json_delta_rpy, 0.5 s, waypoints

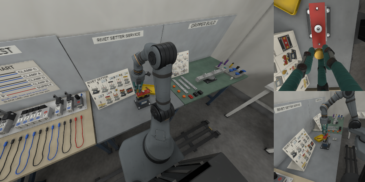R 489 -78 227, 1 1 -100, -77 -64 -1, 25. Camera 10 136 823, 60 -26 -75, -40 -92 0

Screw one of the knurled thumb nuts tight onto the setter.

{"arm": {"position": {"x": 0.3, "y": -7.8, "z": -7.5}, "rotation": {"roll": -0.7, "pitch": -0.2, "yaw": 6.0}, "grip": 0.13}}
